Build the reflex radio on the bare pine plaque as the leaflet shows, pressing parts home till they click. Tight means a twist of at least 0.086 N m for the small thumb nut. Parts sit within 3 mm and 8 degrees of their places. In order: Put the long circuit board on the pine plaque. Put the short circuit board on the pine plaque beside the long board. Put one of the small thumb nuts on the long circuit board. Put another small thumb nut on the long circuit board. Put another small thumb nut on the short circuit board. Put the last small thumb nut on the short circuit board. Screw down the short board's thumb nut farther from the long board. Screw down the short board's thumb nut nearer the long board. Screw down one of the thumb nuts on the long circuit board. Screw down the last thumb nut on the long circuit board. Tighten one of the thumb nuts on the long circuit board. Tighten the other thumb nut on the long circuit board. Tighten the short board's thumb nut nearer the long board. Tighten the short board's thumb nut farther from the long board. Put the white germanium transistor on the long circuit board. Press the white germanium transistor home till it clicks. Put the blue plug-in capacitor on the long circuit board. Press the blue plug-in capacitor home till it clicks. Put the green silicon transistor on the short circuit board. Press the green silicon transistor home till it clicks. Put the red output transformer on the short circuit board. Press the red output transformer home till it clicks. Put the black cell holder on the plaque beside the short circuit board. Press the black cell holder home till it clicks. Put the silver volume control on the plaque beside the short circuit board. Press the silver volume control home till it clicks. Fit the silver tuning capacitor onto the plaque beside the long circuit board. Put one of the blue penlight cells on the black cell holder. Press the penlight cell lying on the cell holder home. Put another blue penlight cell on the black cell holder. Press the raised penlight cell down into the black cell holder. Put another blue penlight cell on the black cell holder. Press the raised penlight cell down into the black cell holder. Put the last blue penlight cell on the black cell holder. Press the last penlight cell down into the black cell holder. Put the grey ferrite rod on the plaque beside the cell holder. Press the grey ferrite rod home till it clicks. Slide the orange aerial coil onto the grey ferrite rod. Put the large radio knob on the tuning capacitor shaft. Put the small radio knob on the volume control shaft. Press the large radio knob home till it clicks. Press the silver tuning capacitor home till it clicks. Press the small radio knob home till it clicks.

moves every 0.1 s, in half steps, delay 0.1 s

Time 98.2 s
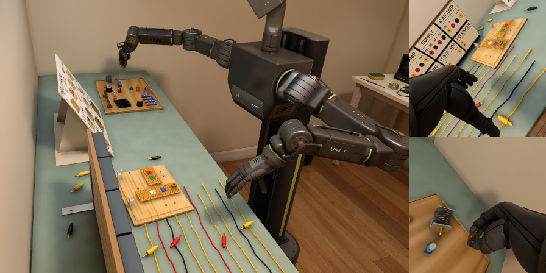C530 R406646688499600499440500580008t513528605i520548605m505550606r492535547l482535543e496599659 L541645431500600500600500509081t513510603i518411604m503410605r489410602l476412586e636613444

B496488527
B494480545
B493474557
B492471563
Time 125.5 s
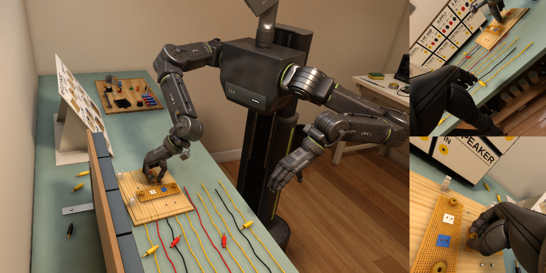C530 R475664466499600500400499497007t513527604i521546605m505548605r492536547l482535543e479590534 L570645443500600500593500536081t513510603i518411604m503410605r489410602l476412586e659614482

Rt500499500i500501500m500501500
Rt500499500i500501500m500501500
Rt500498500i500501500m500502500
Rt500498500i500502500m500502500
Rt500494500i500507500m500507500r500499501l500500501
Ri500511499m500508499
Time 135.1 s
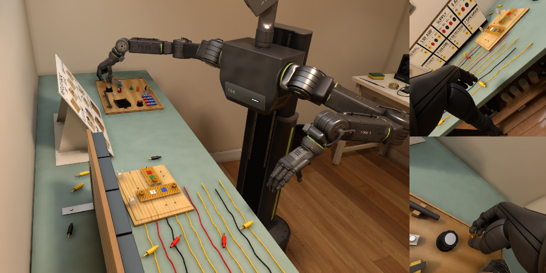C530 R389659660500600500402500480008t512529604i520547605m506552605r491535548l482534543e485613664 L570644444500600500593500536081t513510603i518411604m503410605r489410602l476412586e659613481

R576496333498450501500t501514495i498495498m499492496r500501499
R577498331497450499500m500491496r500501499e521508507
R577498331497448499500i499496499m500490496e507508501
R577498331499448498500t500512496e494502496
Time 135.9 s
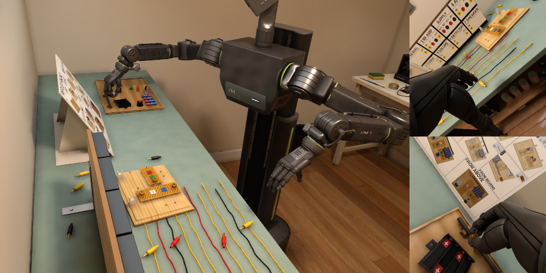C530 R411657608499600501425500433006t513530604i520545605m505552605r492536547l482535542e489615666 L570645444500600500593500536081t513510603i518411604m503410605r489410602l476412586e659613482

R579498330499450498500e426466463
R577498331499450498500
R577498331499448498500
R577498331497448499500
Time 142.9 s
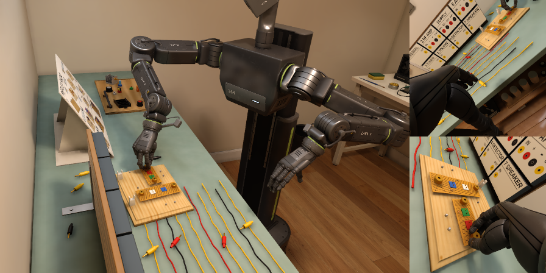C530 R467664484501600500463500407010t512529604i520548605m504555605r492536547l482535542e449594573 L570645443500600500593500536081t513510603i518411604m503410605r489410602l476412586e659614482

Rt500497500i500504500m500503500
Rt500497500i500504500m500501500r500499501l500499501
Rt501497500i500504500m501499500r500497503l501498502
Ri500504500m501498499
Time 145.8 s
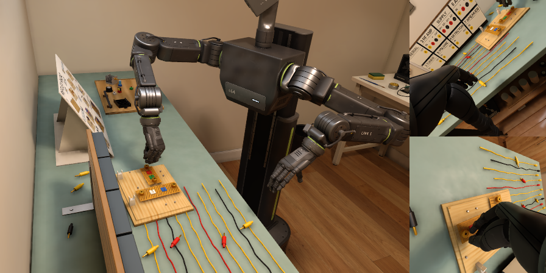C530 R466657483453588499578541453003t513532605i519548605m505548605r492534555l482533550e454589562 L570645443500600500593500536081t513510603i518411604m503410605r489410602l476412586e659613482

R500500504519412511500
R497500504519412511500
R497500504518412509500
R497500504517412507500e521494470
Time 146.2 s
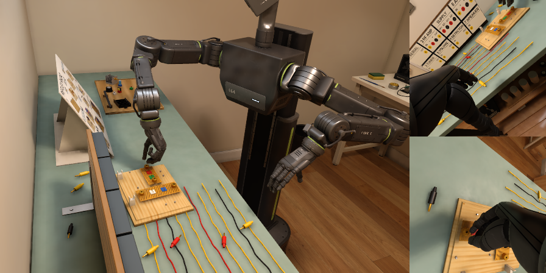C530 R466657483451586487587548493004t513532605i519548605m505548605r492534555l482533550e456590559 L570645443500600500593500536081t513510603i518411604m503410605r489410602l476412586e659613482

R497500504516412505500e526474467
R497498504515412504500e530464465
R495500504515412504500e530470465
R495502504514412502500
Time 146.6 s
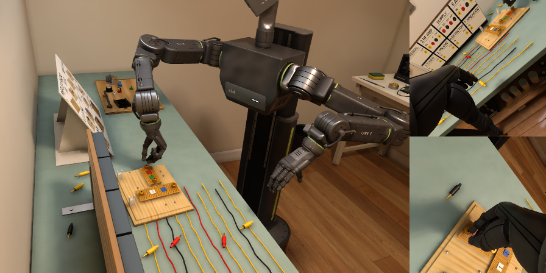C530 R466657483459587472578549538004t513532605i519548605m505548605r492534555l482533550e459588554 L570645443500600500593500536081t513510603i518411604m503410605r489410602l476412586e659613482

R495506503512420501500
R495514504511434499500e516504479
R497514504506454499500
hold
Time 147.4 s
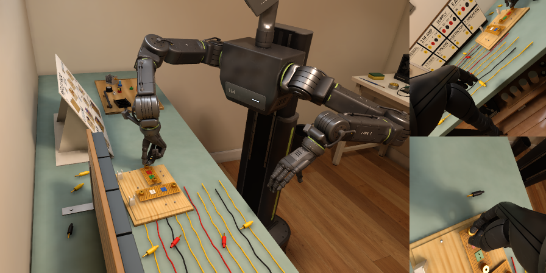C530 R466660482475589462550545574004t513532605i519548605m505548605r492534555l482533550e463587549 L570645443500600500593500536081t513510603i518411604m503410605r489410602l476412586e659613482

hold
R499502503
R497504504
R497508504
R496512502
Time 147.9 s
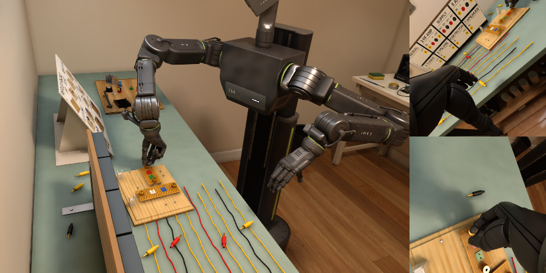C530 R465661482475589462550545574004t513532605i519548605m505548605r492534555l482533550e463587549 L570645443500600500593500536081t513510603i518411604m503410605r489410602l476412586e659613482

R498512501500528500500
R498508501501574502500i501500500e505506493
R497508499500616500500e505500496
R497506499500642500500i501502501e503492501
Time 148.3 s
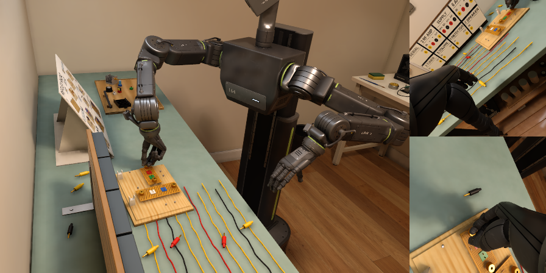C530 R465662483468589468564545563002t513531605i519545604m505547604r492534555l482533550e463588549 L571645444500600500593500536081t513510603i518411604m503410605r489410602l476412586e659613482

R496506500500652500500i501504501m501501501
R496504500500656500500m501502502
R495504503500658500500i501505502e483512520
R495504504498658501500i501506502m500503502
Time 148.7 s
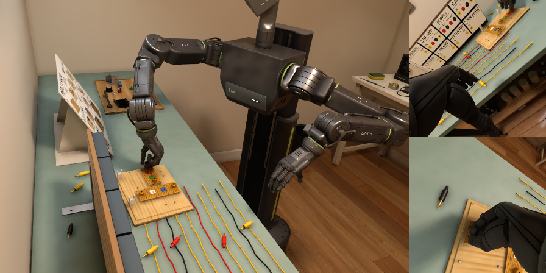C530 R465662483455589506588546488001t513531605i519545604m505546604r492534555l482533550e463587550 L571645443500600500593500536081t513510603i518411604m503410605r489410602l476412586e659613482

R498504505498658501500
R498506505498658501500i502507502m500504502e495474513
R498506505497658499500e495476509
R498506505499658498500i502508503e496478511
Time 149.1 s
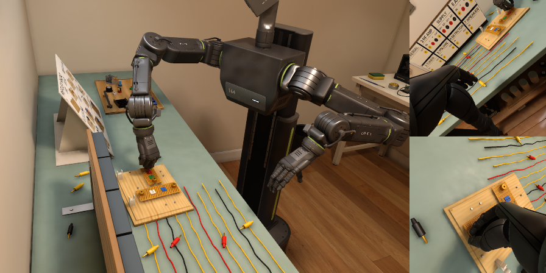C530 R465662484474589538549546426001t513531605i519545604m505546605r492534555l482533550e461584553 L570645443500600500593500536081t513510603i518411604m503410605r489410602l476412586e659613482

R498506505499658498500m501505502e495486512
R499506507500658500500i502509503e495492512
R501506506500658500500e495496509
R503508505498658501500i502509502
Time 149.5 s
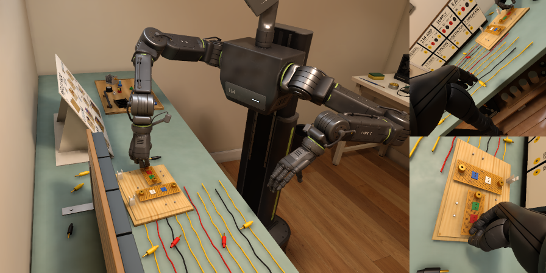C530 R466661485507589545486546412002t513531605i519545605m506547605r492534555l482533550e460582554 L570645443500600500593500536081t513510603i518411604m503410605r489410602l476412586e659613482

R503508505498658501500i502510502m500504502e500500500
R503508505498658501500e504500494
R504508505500658500500
R504508503500656500500
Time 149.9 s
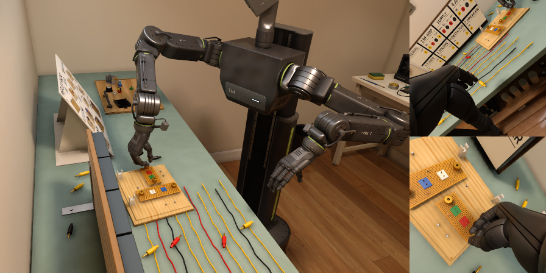C530 R467661485538589524424545452003t513531605i520547605m505548605r492534555l482533550e460581555 L570645444500600500593500536081t513510603i518411604m503410605r489410602l476412586e659613482

R502502504500628500500i503510503
R501492502500582500500e502506495
R499490503500512500500
R498492501500440500500
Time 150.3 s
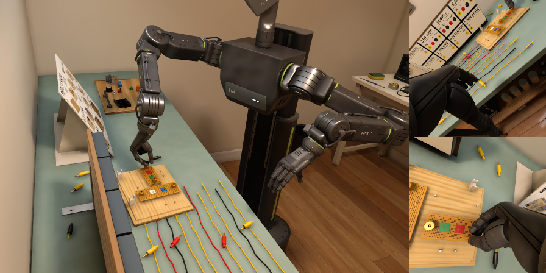C530 R467661484545589497411545506005t513531605i520549606m505550607r492534555l482533550e461580553 L571645443500600500593500536081t513510603i518411604m503410605r489410602l476412586e659613482

R496496502500388500500m500498499
R498496501500360500500i501504500m500497498e485520514
R499498503500348500500i500502500
R501500502500344500500i500500499
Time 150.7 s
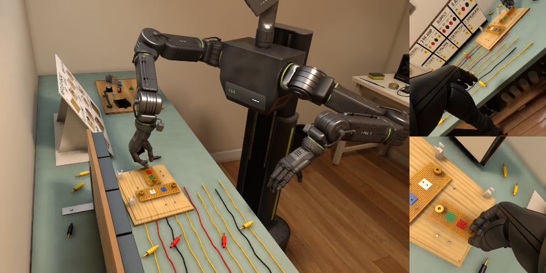C530 R467660484540589521421545459007t513531605i522554607m506549606r492534555l482533550e459583556 L570645443500600500593500536081t513510603i518411604m503410605r489410602l476412586e659613482

R501500502500344500500i499498500m500499500e490530507
R501500502500344500500i499495499
R501498502500344500500i499495499
R501498502500344500500i499496499e501532493
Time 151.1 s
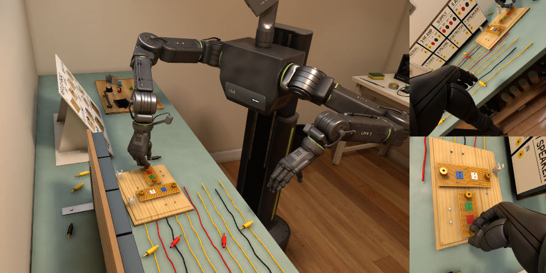C530 R466660485510589545479546414005t513531605i521551606m506548605r492534555l482533550e457587557 L570645443500600500593500536081t513510603i518411604m503410605r489410602l476412586e659613482

R501500502499344498500i499498499e506524486
R501500502499344498500
R502500504499344498500i500499500
R502498504499342498500e513514480
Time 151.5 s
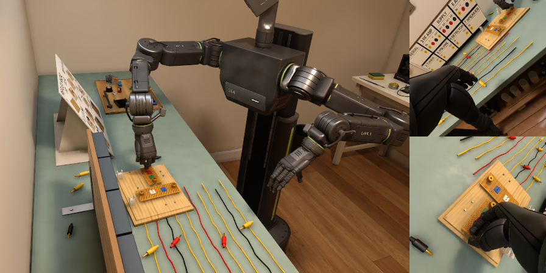C530 R465660485474589538550546427004t513531605i520548605m506548605r492534555l482533550e457591556 L570645443500600500593500536081t513510603i518411604m503410605r489410602l476412586e659614482

R502498504499342498500e517496476
R501498502500342500500e525472470
R502500504500344500500e523474473
R500500504500344500500e520478477
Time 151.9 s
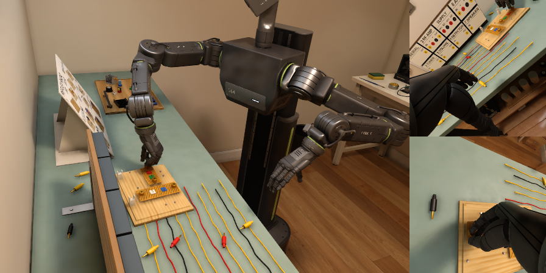C530 R465660484454589500589546499004t513531605i520548606m506548605r492534555l482533550e460591552 L570645443500600500593500536081t513510603i518411604m503410605r489410602l476412586e659613482

R500500504500344500500e514486484
R500502504500344500500e516478483
R499506503500374500500
R498514501502420499500
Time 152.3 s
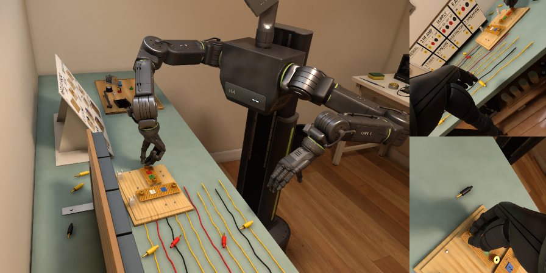C530 R465660483466589470566546559004t513531605i520547606m506548605r492534555l482533550e462588550 L570645443500600500593500536081t513510603i518411604m503410605r489410602l476412586e659613482

R498514501500490500500e508500489
R500510500500560500500e507500492
R500508500500612500500e503504496
R497506499500642500500i500503501
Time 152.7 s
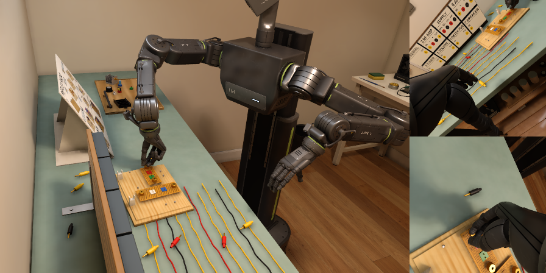C530 R465662483467589468563546563001t513531605i520545605m505546605r492534555l482533550e463587549 L571645444500600500593500536081t513510603i518411604m503410605r489410602l476412586e659613482

R497506499500654500500i501505501m500502501
R496504500497658499500
R496504502497658499500i501506502m500503502
R496504502497658499500i501506502m500504502
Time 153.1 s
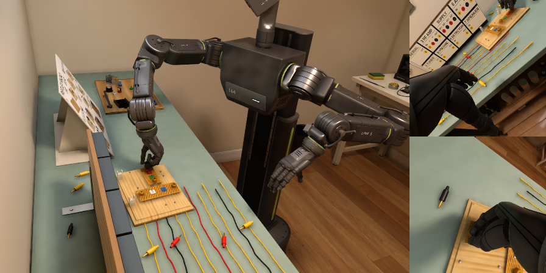C530 R465662483455589506588546488001t513531605i519545604m505546604r492534555l482533550e462587550 L571645443500600500593500536081t513510603i518411604m503410605r489410602l476412586e659613482

R497506504500660500500i501507502
R497506504500660500500m500504502e492486515
R498506505500660500500i502508502
R498506505497658499500m500505502e490488516
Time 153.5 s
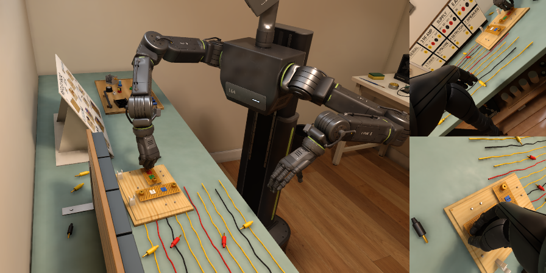C530 R465662484470589535557546432002t513531605i519545604m505546604r492534555l482533550e461585552 L571645443500600500593500536081t513510603i518411604m503410605r489410602l476412586e659613482

R498506505497658499500i502508503e490492516
R500506504497658499500i502508503e490500512
R500506504498660501500i502508503
R503508505500660500500i502509502m500504502e499496503
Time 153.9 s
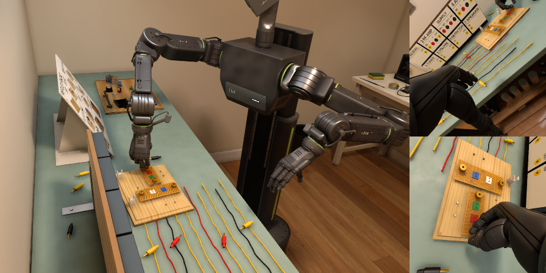C530 R466662485506589545487545412003t513531605i519546605m505547605r492534555l482533550e460583554 L570645443500600500593500536081t513510603i518411604m503410605r489410602l476412586e659613482

R503508505500660500500
R503508505498658501500m501504502e503502496
R502508504498658501500i503509503
R502508504498658501500i503509503m501504503
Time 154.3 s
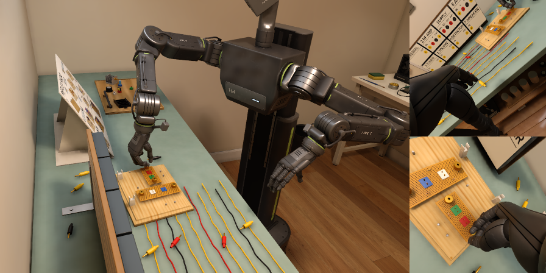C530 R467662485540589521420545460003t513531605i520547605m505548605r492534555l482533550e460581555 L571645443500600500593500536081t513510603i518411604m503410605r489410602l476412586e659613482

R502502504500630500500
R501492502500584500500i502510503
R498490501500512500500
R498492501500442500500i502509502m500503501e493502508
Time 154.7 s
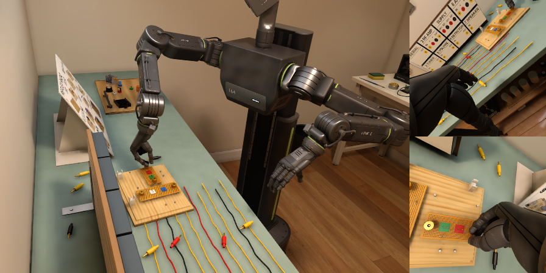C530 R467661484545589497411545506005t513531605i520548606m506549607r492534555l482533550e461580553 L571645443500600500593500536081t513510603i518411604m503410605r489410602l476412586e659613482

R498496501500390500500m500500499e486512513
R499498503500360500500i501505500m499497498
R500500500500350500500i500503500e485524514
R500500500500346500500i500501500
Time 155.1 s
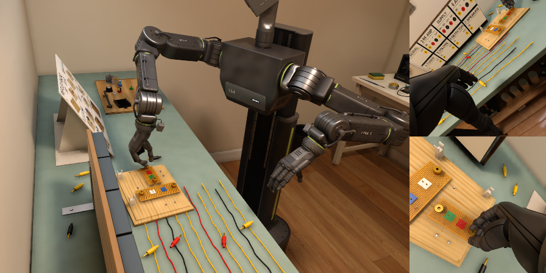C530 R467660485537589526426545451008t513531605i521554607m505549606r492534555l482533550e459582556 L570645443500600500593500536081t513510603i518411604m503410605r489410602l476412586e659613482

R502500499499344498500i500498499m500499499
R503500501499344498500i500497499e490538503
R501500502499372498500i499496499
R499498503498418501500i499496499
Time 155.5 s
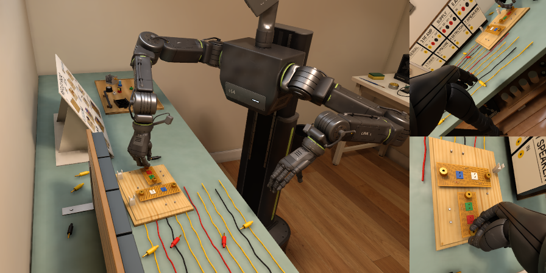C530 R466660485511589544478546414006t513531605i521552606m505548605r492534555l482533550e458586557 L570645443500600500593500536081t513510603i518411604m503410605r489410602l476412586e659613482

Ri499496499
hold
hold
hold
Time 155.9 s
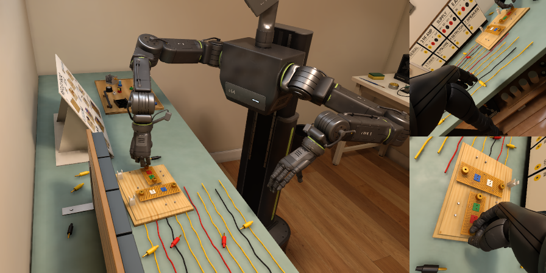C530 R466660485499589545501545411004t513531605i520548605m505548605r492534555l482533550e457588557 L570645443500600500593500536081t513510603i518411604m503410605r489410602l476412586e659613482

R499500503500492500500
R501500502500452500500
R501498502502408499500e504520494
R501498502502372499500
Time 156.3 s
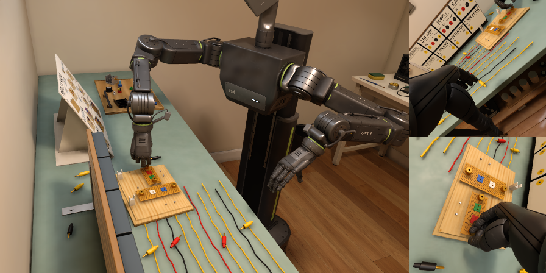C530 R465660485493589545511545412004t513531605i520548605m505548605r492534555l482533550e457589557 L570645443500600500593500536081t513510603i518411604m503410605r489410602l476412586e659613482

R502498504499354498500
R502500504499346498500e509528482
R502500504499344498500e514508480
R502498504500342500500e521488470
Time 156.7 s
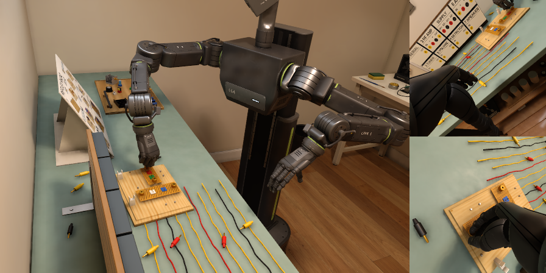C530 R465660484464589528570545445004t513531605i520547605m505548605r492534555l482533550e458593555 L570645443500600500593500536081t513510603i518411604m503410605r489410602l476412586e659613482

R502498504500344500500e523474471
R502498504500344500500e521478474
R500500504499344498500e519476480
R500502504499344498500e517478480
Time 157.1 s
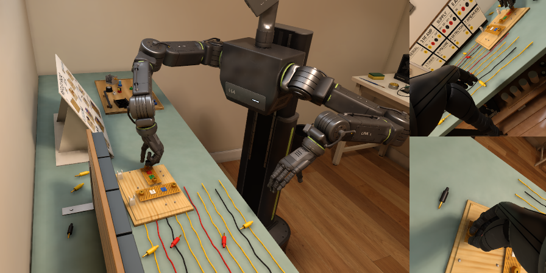C530 R465660483455589492587546516004t513531605i520548605m505548605r492534555l482533550e461591551 L571645443500600500593500536081t513510603i518411604m503410605r489410602l476412586e659613482

R499504503500350500500e516480483
R499508503500390500500
R498514501500444500500
R498512501500520500500e505504493
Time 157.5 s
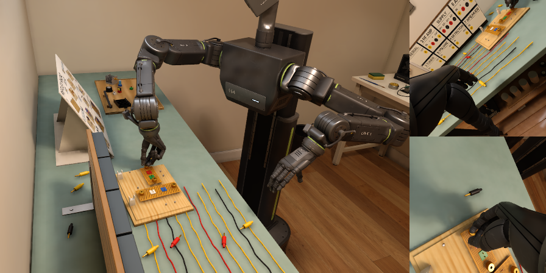C530 R465661483473589464554545571004t513531605i520548605m505548605r492534555l482533550e463588549 L570645443500600500593500536081t513510603i518411604m503410605r489410602l476412586e659614482

R500508500500584500500e505502493
R497506499500628500500i500502501
R497506499500648500500m500501501
R497504499500656500500
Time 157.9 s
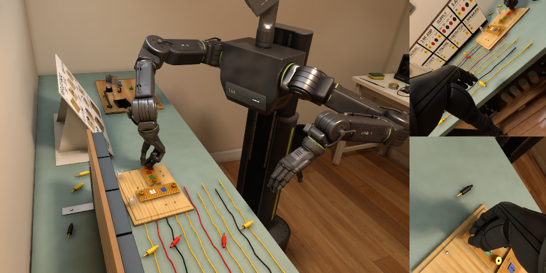C530 R465662483461589477577545544002t513531605i519545604m505546604r492534555l482533550e463588549 L571645443500600500593500536081t513510603i518411604m503410605r489410602l476412586e659613482

R496504502500658500500i501504502m500502502
R496504502500658500500i501505502
R497504504500658500500i501506502m501503502
R497506504500660500500i502506502
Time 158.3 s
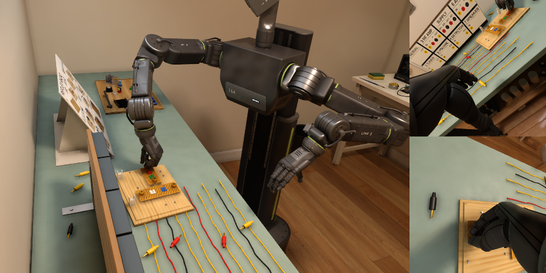C530 R464662484457589515584546472001t513531605i519545605m505546605r492534555l482533550e462587550 L571645443500600500593500536081t513510603i518411604m503410605r489410602l476412586e659613482

R498506505497660499500i502507502e490482516
R498504505497660499500m500504502e489484519
R499506507497658499500i502508502e488490517
R501506506500658500500e494490514
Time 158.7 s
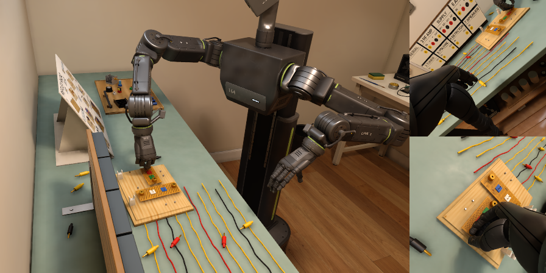C530 R465662485482589542535546418002t513531605i519545605m505546605r492534555l482533550e461584553 L570645443500600500593500536081t513510603i518411604m503410605r489410602l476412586e659613482

R500506504500658500500i502509502m500504502e494498510
R502506504500658500500m500504502
R502506504500660500500i502509503e499498503
R502506504498660501500m501505502
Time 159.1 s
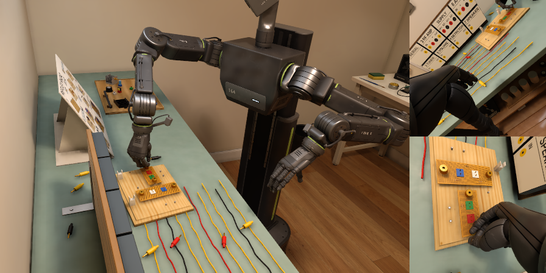C530 R466662485519589542462546420002t513531605i520546604m505547605r492534555l482533550e460582555 L570645443500600500593500536081t513510603i518411604m503410605r489410602l476412586e659613482

R502506504498660501500
R502506504498658501500
R502506504500650500500i502510503e507508488
R501498502500612500500m500504502
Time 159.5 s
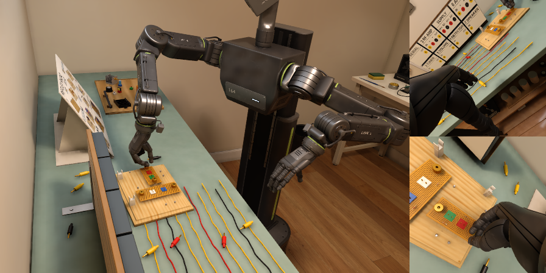C530 R467661484544589512414545476003t513531605i520546605m506548605r492534555l482533550e461580554 L571645444500600500593500536081t513510603i518411604m503410605r489410602l476412586e659613482

R498490501500558500500
R498490501500482500500
R498492501500418500500i502509501
R498496501500376500500i502505500m500497499
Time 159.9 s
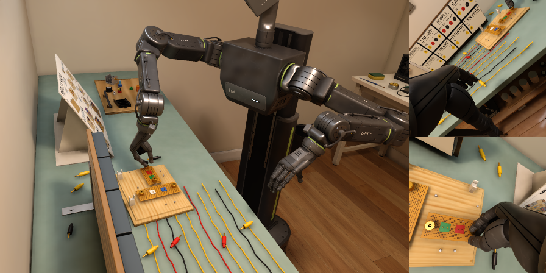C530 R467660484545589505411545492008t513531605i521552607m506552607r492534555l482533550e460581554 L570645443500600500593500536081t513510603i518411604m503410605r489410602l476412586e659613482

R500498500500356500500m500496498e485524514
R498498501500348500500i501500499
R500500500499344498500i500498499e489526510
R501498502497344499500i499497499
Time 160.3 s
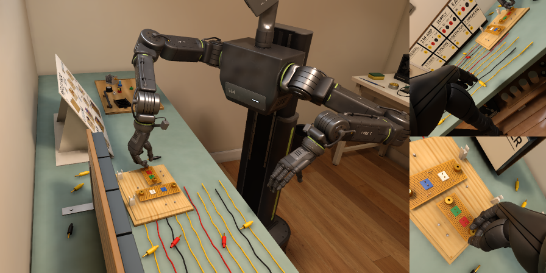C530 R467660484532589533437546438007t513531605i522554607m506548605r492534555l482533550e458584556 L570645443500600500593500536081t513510603i518411604m503410605r489410602l476412586e659613482

R501500502497344499500i498495499
R501498502498344501500i498495500e496536497
R501500502500344500500i499496500e505526491
R502500504500344500500
